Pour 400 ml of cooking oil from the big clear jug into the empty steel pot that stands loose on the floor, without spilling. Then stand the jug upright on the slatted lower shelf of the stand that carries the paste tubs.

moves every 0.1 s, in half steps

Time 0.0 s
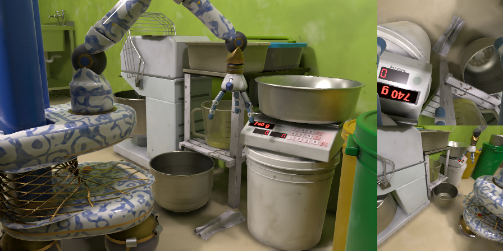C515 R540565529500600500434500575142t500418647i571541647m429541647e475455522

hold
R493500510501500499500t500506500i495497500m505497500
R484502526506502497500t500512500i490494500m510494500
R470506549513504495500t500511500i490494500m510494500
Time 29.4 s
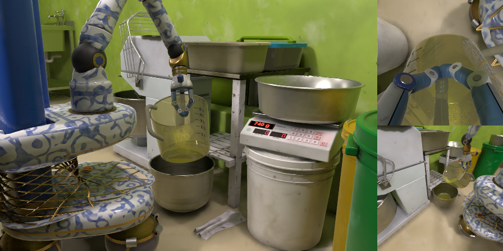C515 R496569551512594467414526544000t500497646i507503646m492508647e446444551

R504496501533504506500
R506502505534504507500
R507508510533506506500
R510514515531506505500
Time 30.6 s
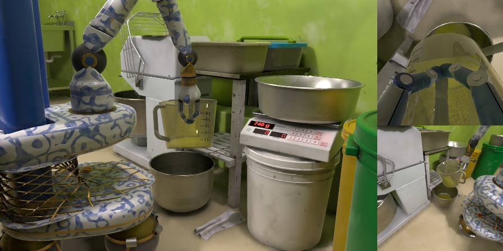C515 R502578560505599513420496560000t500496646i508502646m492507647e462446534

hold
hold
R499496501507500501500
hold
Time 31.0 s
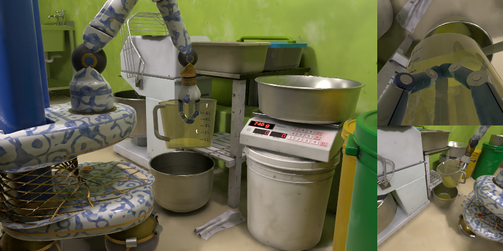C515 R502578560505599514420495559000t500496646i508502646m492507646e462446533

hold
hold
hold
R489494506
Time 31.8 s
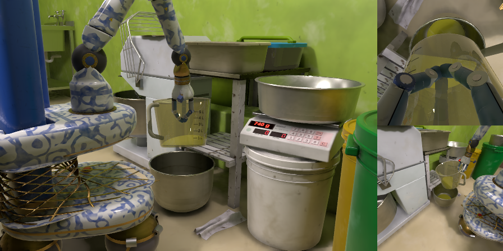C515 R494578565504599514417495556000t500496646i507502646m492507647e458444535

R420492553503484500500
R418494561503484503500
R418494563503486503500
R417498565
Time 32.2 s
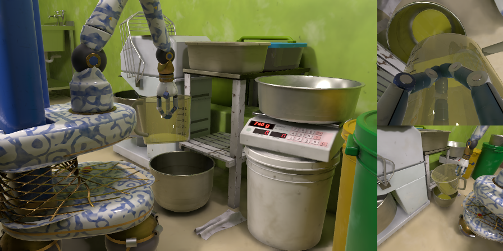C515 R477577577503599513412496547000t500496646i508502646m492507647e450442542

R418502563506494503500
R417508562
R418512561
R418518561
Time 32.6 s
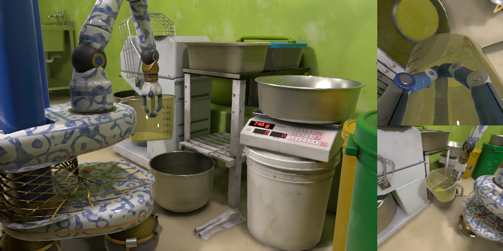C515 R460579589502599513410496544000t500496646i508502646m492507646e442443552

R424526560509500503500
R428538556513500504500
R434550550516500507500
R442560547519500507500
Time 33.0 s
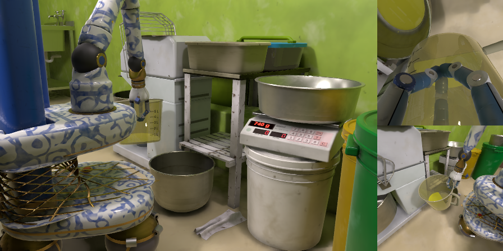C515 R445588601501599517410493544000t500496646i508502646m492507646e438449565

R450570544521500506500
R457578537524500506500
R464582529526500508500
R471586525524500509500e575608549
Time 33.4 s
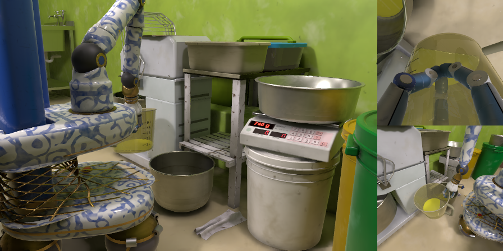C515 R436605609499596529411486542000t500496646i508502646m492507646e447465580

R478590520523500508500e572616543
R484592517521500506500e566624535
R488594513520500505500e560626526
R490592510517502505500m525482478e554624515
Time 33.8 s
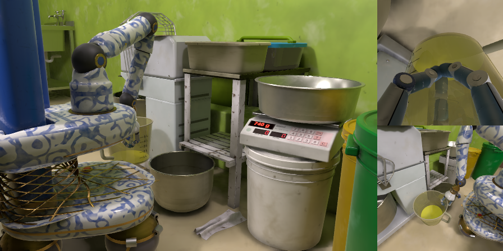C515 R432625614496592539411479540000t500496646i508501646m492507646e457490589

R495588506514502505500e545616507
R497582503513500504500e538604500
R500574500511500502500
R501564499509500503500e522576494
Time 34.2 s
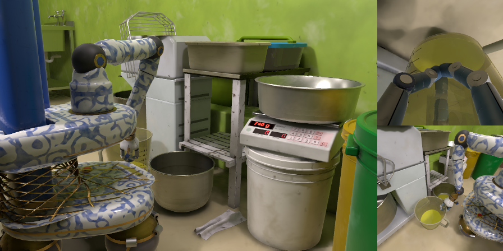C515 R431644615494589544411475539000t500496646i508501646m492507646e462511591

R501556499
R503548500506500503500e518552490
R503542497e512550490
R503532497504500501500e507538493
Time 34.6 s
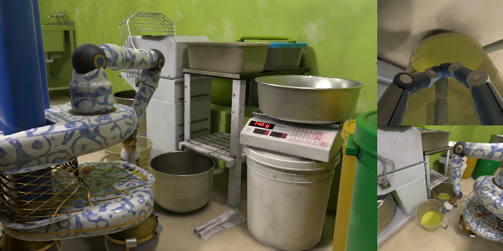C515 R431655615494589545412474539000t500496646i508501646m492507646e463523591

R501524499503500500500e507528493
R501518499501500501500e505520494
R500514497501500501500e504516496
R501512496500500500500e503512497
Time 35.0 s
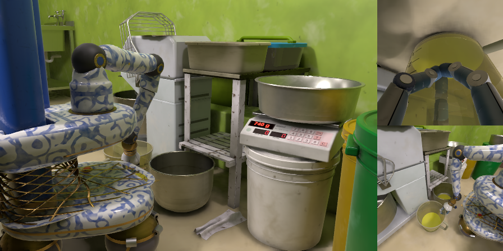C515 R431660614494590544411475539000t500496646i508501646m492507646e461527591

R501508499e503510497
R501504499501500501500e503506497
R499502499e508506494
Re508506494
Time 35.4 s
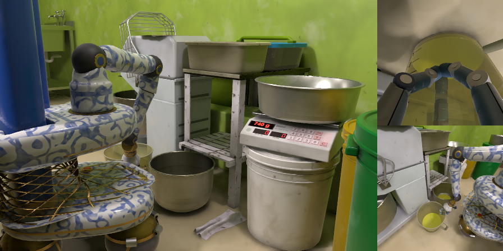C515 R431662614494591542411476540000t500496646i508501646m492507646e460528592

R500498500e508506494
Re507502496
Re508504494
Re508506494
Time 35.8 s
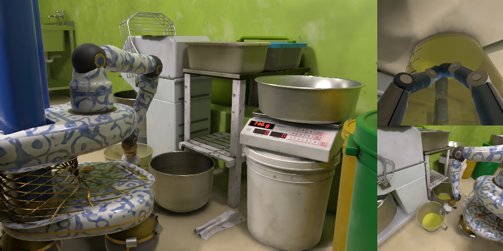C515 R431662614494591542411476540000t500496646i508501646m492507646e460528592

Re508506494
R500500500499500499500t500518489i478490485m520486485e507502496
R500500500496500499500t500506497i492496496m507495496
R500500500496500499500t500499500i501500500m499500500
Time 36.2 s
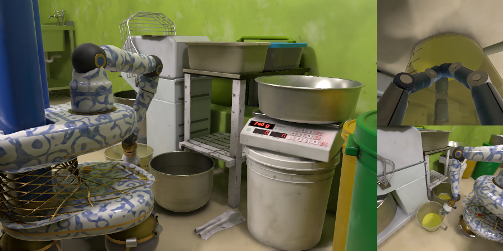C515 R432662614495592540411478540000t500496647i508502646m492508647e460528592

Rt500498500i501500500m499500500
R500500500499500499500i501500499m499500499
R501494499t500498499i501500499m499501499
R500488497t500493499i504503499m496502499
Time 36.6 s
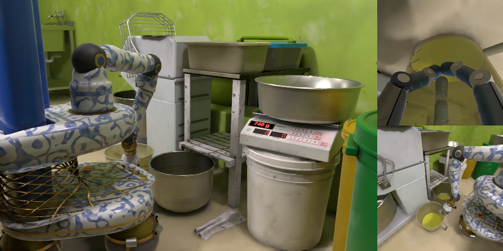C515 R432662614496592538411479541005t500493647i511503646m489509647e459527593

R500478497t500487500i508506500m489504499
R500468497t500483500i512509500m484507499
R501458496t500482501i515511501m484508501
R503450494t500482501i516511501m484508501
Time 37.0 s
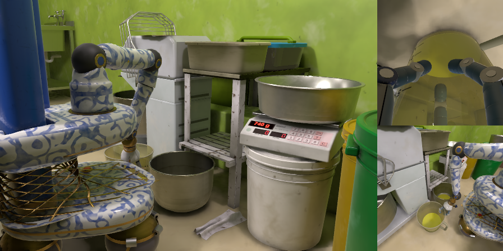C515 R432656613496592538411479541036t500475646i522511646m475515646e459521593

R504440493t500484500i514509500m487507500
R505432489m492504500e514438488
R512428484500498500500i504503500m498501500
R522426480500496500500
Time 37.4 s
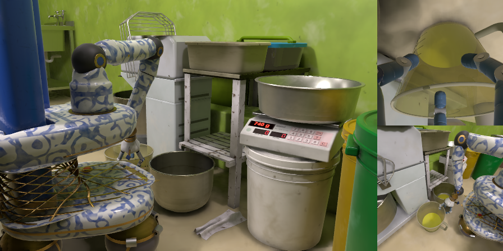C515 R433642611496592538411479540065t500460647i535520646m464521647e462508591

R542430470500494500500
R558440461499492501500
R572456453497488500500
R585470448499486499500
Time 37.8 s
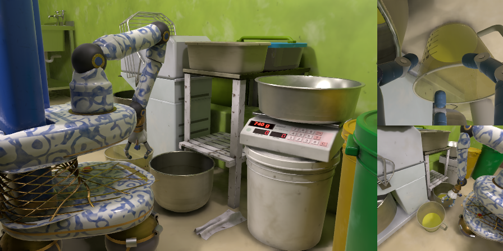C515 R444630603494592537409479536065t500460647i535520647m465521647e470494581

R593484445499486499500e577476413
R596492445499486499500
R597498443499486499500
R597502443500486500500
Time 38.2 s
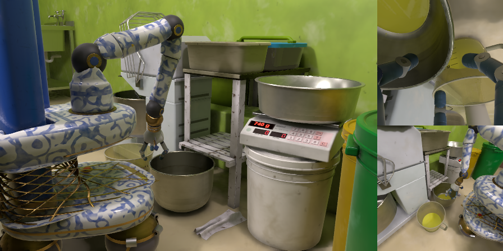C515 R463628591491593536405481526065t500459646i535520647m465520647e485490563

R596504445500486500500
R596506445499486499500
R597506446499486499500
R599506445499486499500
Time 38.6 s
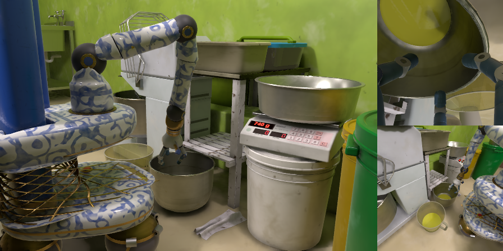C515 R483629580487593534403481516065t500459646i535520647m465520647e497492537

R599506445500486497500
R596506445500486497500e512558350
R589506449500488497500
R575506455499490499500
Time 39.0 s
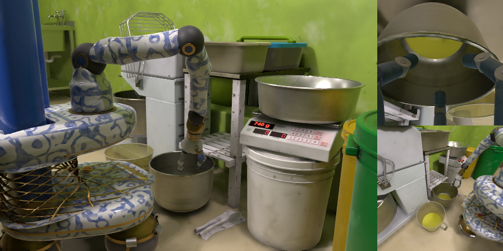C515 R502630568485594532402482506065t500459646i535520647m465520647e500503506

R557504466499492499500
R538502478
R519502488501498499500
hold
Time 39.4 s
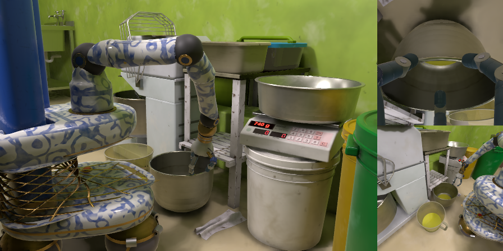C515 R511631563484594531402483502065t500459646i535520647m465520647e499508498

R501500501500500500500
hold
hold
R499508501t500503500i497498500m502499500
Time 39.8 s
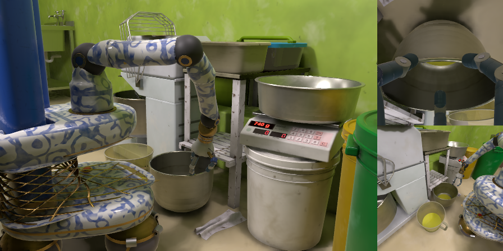C515 R511631563484594531402482502065t500459646i535520647m465520647e499509498

R497518500t500505500i495497500m504497500
R496534502499500499500t500505500m504497500
R497544503t500505500i495497500m504497500
R496552504497500497500t500505500i495497500m504498500
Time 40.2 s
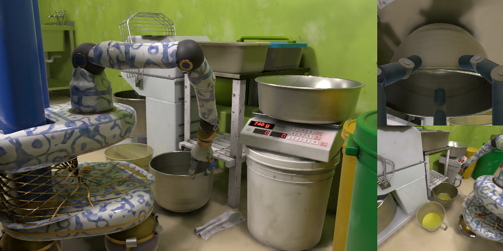C515 R510637564484594531402483502054t500465647i530518647m469518647e500513500

R497554503497500497500t500505500i495497500m505498500
R496552504496500499500t500505500i495497500m504498500
R499550504496500499500t500505500i495497500m504498500
R499548504496500496500t500505500i495497500m504497500
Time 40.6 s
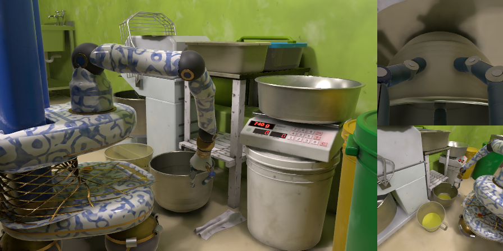C515 R510648564485595528401484502042t500471646i524514647m474515647e501521506

R497546503496500496500t500505500i495497500m504497500
R497540503494500497500t500505500i495497500m504498500
R497536503494500497500t500505500i495497500m504498500
R500526503t500505500i495497500m504498500
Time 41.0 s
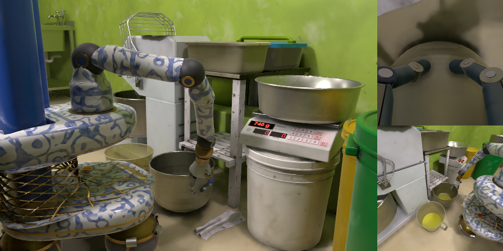C515 R509657565487596525401486503030t500478646i518511647m478513647e502527512

R499518501497502497500t500505500i495497500m504498500
R501508501t500505500i499500500m504498500
Rt500505500m504498500
R500500500t500499500m504497500
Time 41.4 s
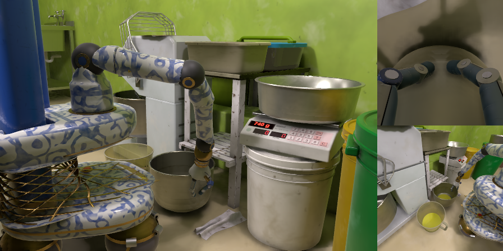C515 R510660565488596524401487504021t500483647i517509647m483510647e502528514

Rm504497500
Rm505497500
Rm505498500
Rm505498500
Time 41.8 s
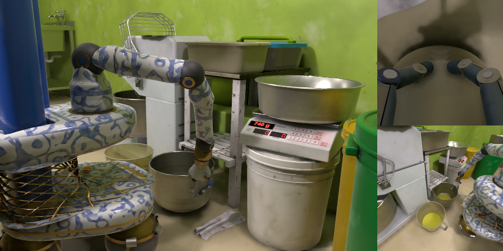C515 R509660565488596524401487504019t500481647i517509647m488507647e502528514

Rm505497500
Rm505497500
Rm505497500
Rt500501500i497499499m502499499
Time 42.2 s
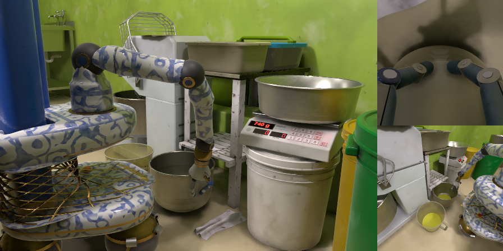C515 R509660565488596524401487504014t500481647i517509647m493504647e502528514

Rt500508497i489494495m509495494
Rt500511495i484492492m513493491
Rt500511495i484492491m513492490
Rt500510495i483494491m517490487
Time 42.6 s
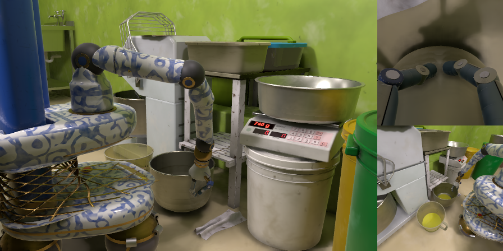C515 R509660565488596524401487504006t500487644i513504645m494503646e502528514

Rt500510494i481495489m520488484
Rt500512493i481498490m523486481
Rt500514492i483501492m525484478
Rt500515491i481501490m527482474
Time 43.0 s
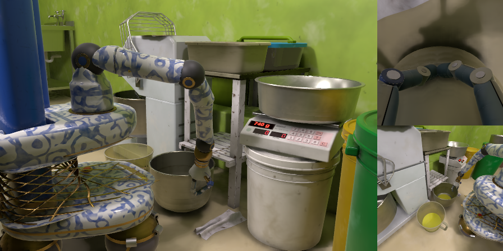C515 R510660565488596524401487504001t500489644i509499642m495504646e502528514

Ri480502490
Ri480503490
R499496501501498501500i480504491
R499496501504498501500m526481475
